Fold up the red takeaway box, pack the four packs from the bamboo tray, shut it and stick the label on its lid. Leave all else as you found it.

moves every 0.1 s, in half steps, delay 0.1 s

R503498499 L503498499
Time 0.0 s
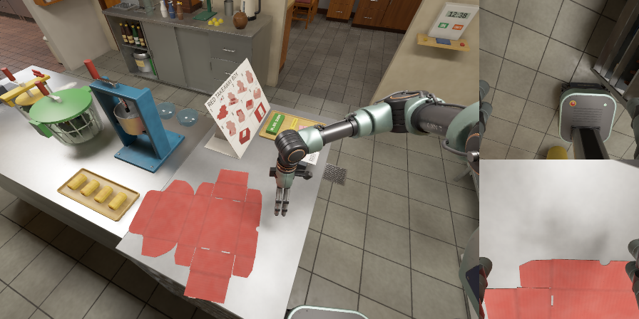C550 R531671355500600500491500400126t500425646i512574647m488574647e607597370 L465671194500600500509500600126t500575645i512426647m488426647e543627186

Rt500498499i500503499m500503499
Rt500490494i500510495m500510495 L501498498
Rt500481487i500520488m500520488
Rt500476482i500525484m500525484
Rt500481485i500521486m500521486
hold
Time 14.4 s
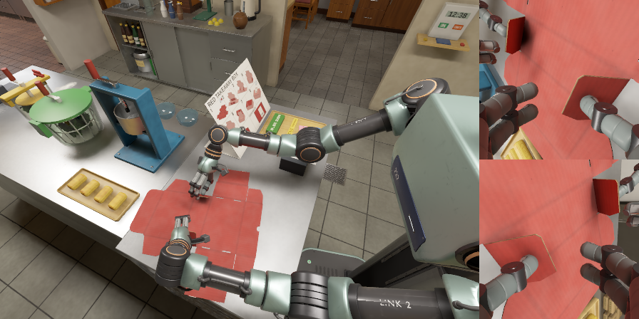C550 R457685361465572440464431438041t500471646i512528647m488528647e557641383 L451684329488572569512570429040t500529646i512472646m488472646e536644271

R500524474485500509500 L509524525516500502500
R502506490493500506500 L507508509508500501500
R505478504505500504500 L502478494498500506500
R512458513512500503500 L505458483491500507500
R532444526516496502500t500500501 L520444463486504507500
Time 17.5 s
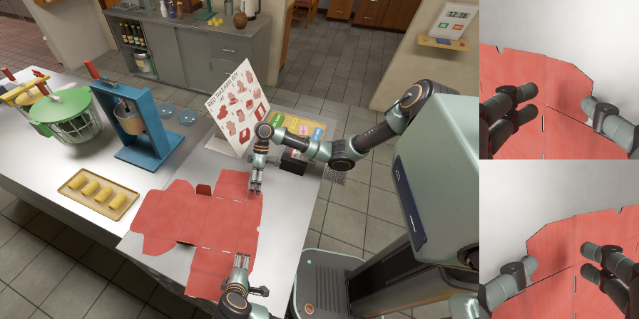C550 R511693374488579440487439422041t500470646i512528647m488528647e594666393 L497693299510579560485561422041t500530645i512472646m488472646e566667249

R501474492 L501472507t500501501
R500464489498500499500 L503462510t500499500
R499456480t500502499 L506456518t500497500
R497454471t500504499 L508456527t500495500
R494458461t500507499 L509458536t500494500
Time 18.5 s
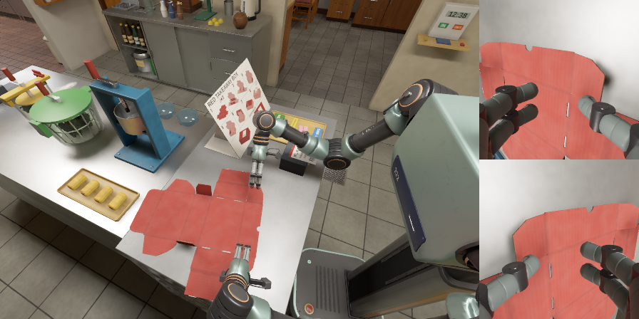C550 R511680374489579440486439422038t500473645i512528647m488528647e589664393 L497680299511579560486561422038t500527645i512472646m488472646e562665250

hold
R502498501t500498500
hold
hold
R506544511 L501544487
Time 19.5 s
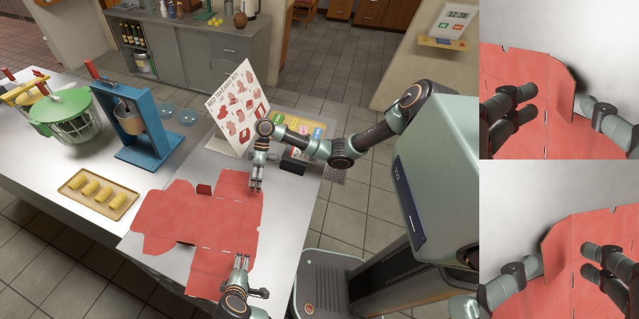C550 R512690374489579439485438423040t500471645i512528647m488528647e594666395 L497690299511579561486562423040t500529645i512472646m488472646e566666247

R498464473 L508466527
R497466466 L508468534
R492474451 L511474548
R489482437497500501500 L513482562504502500500
R488498430488500502500 L515498569512500498500
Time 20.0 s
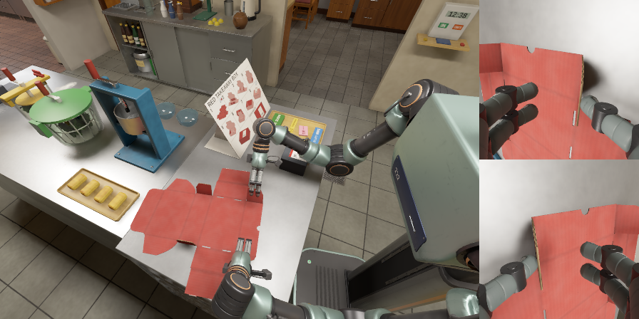C550 R510683364488579439486438423041t500471645i512528647m488528647e590666387 L499682309511579561485562423040t500529645i512472646m488472646e565666256

R490512431481500503500 L516510567519500497500
R492526440476500505500 L514524560524500495500
R494532452476500505500 L513532548524500495500
R495526470483500504500 L508526529517500496500
R500514485490500503500 L505514513509500499500
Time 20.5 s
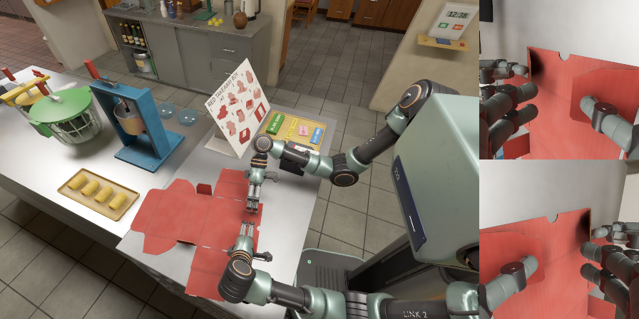C550 R507688349486567427488426434041t500471645i512528647m488528647e591667376 L502687324514566573488575435040t500529645i512472646m488472646e569668266

R504496502500500506500 L503496497502500505500
R508482512509500510500 L503482486497500514500
R512472522517502518500 L502472473491498522500
R517470533522502524500 L504470465488498530500
R518478540524502527500 L504480458488498534500
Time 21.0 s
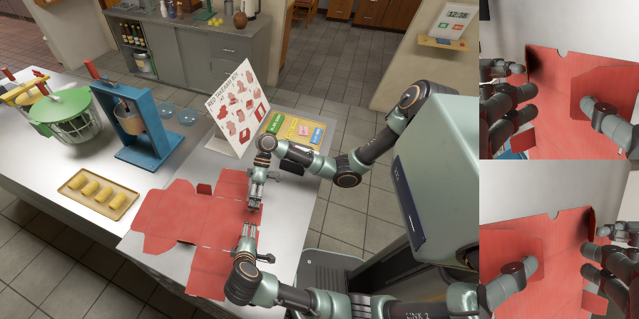C550 R508685351479569431495429430041t500471645i512528647m488528647e594669376 L502684321505569572480571433040t500529645i512472646m488472646e572669265

R516494539521502528500 L502494458492496536500
R515510537518504531500 L500508459496496537500
R513518531515504532500 L499518465499498534500
R509512519509502521500 L500514478500500522500
hold
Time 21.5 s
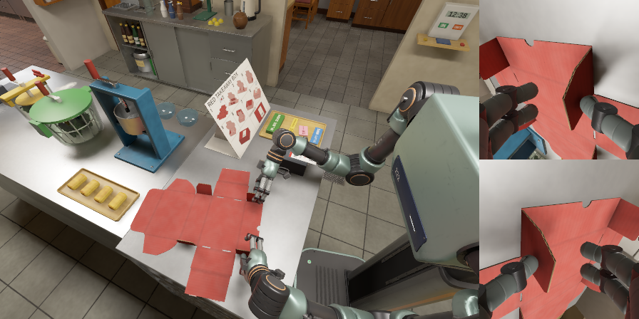C550 R511686361458571444510442419041t500471645i512528647m488528647e608672380 L502686311481571568461558429040t500529645i512472646m488472646e584672256

hold
hold
hold
R504500502503500508500t500504500i500496500m500496500 L505498498501498509500t500496500i500504500m500504500
R506500502505500515500t500505500i500495500m500495500 L505500498500498515500t500495500
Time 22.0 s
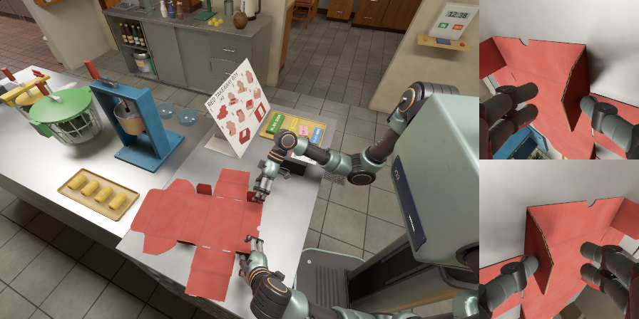C550 R511686361457571444511443419040t500471645i512528647m488528647e610672380 L501686311480571568460557429040t500529645i512472646m488472646e585672255

R507502503506502518500 L505502498501498518500i500504500m500504500
R505502504506502518500t500505500i500495500m500495500 L503502497501498520500t500495500i500504500m500504500
R503502503508502518500t500505500i500495500m500495500 L503502497501498520500t500495500i500504500m500504500
R503502503507502520500t500505500i500495500m500495500 L503502499501498520500t500495500i500504500m500504500
R506502502505502519500t500505500i500495500m500495500 L503502497501498520500t500495500i500504500m500504500
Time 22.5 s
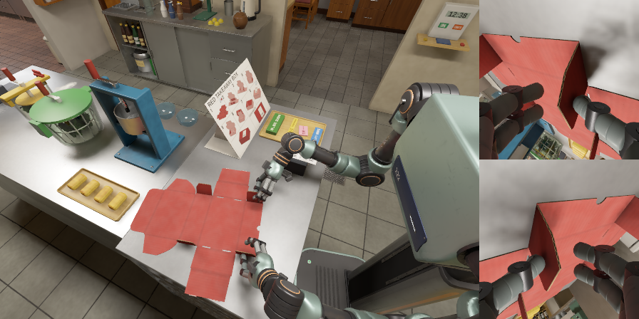C550 R512687363445566449519450415026t500478645i512521647m488521647e617673379 L501686310467566568452550428026t500522645i512478646m488478646e594673254

R506502502505502519500t500505500i500495500m500495500 L505502498501498520500t500495500i500504500m500504500
R505502504506502518500t500505500i500495500m500495500 L505502498502498520500t500495500i500504500m500504500
R505502504506502518500t500505500i500495500m500495500 L503502499503498519500t500495500i500504500m500504500
R503502503508502518500t500505500i500495500m500495500 L503504497501498518500t500495500i500504500m500504500
R504502502506502518500t500505500i500495500m500495500 L503502497501498518500t500495500i500504500m500504500
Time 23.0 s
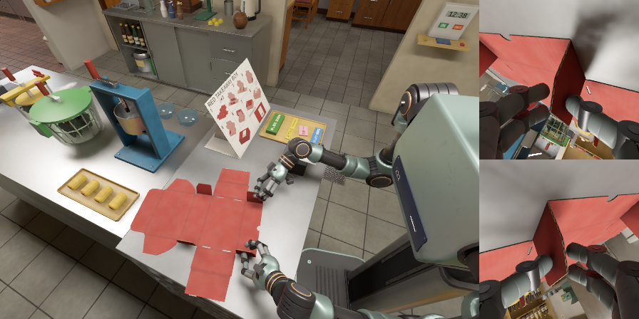C550 R512688364434558453525458413012t500485645i512514647m488514647e626673378 L502687310455558568445542428014t500515645i512483646m488483646e603673254

R504500502t500505500i500495500m500495500 Lt500495500i500504500m500504500
R504500502500500504500t500505500i500495500m500495500 L503500499500498504500t500495500i500504500m500504500
Rt500505500i500495500m500495500 Lt500495500i500504500m500504500
Rt500499500i500500499m500495500 Lt500496500i500504500m500504500
Rt500504498i500496498m500497498 Lt500501500i500499500m500504500
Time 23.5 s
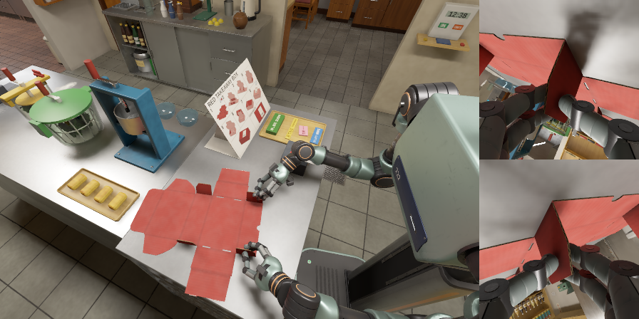C550 R512688364430554454527462412002t500491646i512510647m488509647e630672377 L502688310450554567443539427003t500508646i512488646m488488646e607672254

Rt500509495i500492496m500493496 Lt500497498i500502499m500502499
Rt500515493i500488495m500491495 Lt500491496i500506498m500505498
Rt500515493i500488495m500490495 Lt500485493i500511496m500509496
R504498510 L504498512t500485493i500511496m500510496
R506496526 L508498529i500511495m500511495
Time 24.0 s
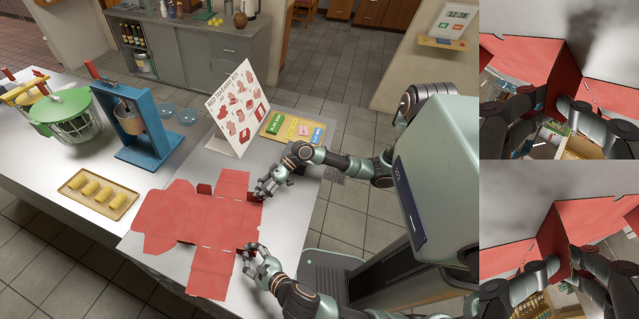C550 R512688364430555454527462412000t500492645i512509646m488507646e630672377 L502688310450555567444538427000t500506645i512489646m488490646e607672254

R503494529499500493500 L503494536499502491500
R492490518496500479500 L493490527497502477500
R482488506493500469500 L484486513494500467500
R478488500493500465500 L479488504494500463500
R478490500494500463500 L478488502492500462500
